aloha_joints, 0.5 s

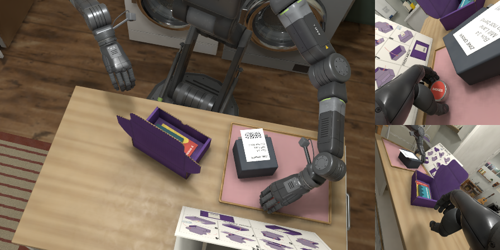R joints 36 44 -42 123 60 -59 0, 411 -77 961, 14 22 -97, 53 81 26, 30, tips 15 24 124, 21 69 125, 4 69 125, -12 70 122, -28 72 109. L joints 38 57 -30 54 98 -66 -72, 493 515 840, 4 1 -100, -70 71 -2, 67, tips 15 -5 125, 21 -87 125, 4 -87 125, -13 -91 121, -28 -89 109. Torso joints 332. Base. Camera 985 389 1988, -45 -18 -87, -46 89 5
[0.660, 1.004, -0.522, 0.940, 1.709, -1.158, -1.254, 0.70, 0.015, -0.005, 0.125, 0.021, -0.087, 0.125, 0.004, -0.087, 0.125, -0.013, -0.091, 0.121, -0.028, -0.089, 0.109, 0.635, 0.773, -0.731, 2.145, 1.052, -1.031, 0.000, 0.31, 0.015, 0.024, 0.124, 0.021, 0.069, 0.125, 0.004, 0.069, 0.125, -0.012, 0.070, 0.122, -0.028, 0.072, 0.109, 0.332, 0.000, 0.000, 0.000]

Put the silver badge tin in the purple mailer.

[0.661, 1.003, -0.525, 0.937, 1.705, -1.161, -1.251, 0.54, 0.015, -0.011, 0.125, 0.021, -0.077, 0.125, 0.004, -0.078, 0.125, -0.013, -0.082, 0.122, -0.028, -0.085, 0.109, 0.636, 0.773, -0.730, 2.145, 1.052, -1.031, 0.000, 0.31, 0.015, 0.025, 0.124, 0.021, 0.069, 0.125, 0.004, 0.069, 0.125, -0.012, 0.070, 0.122, -0.028, 0.072, 0.109, 0.332, 0.000, 0.000, 0.000]
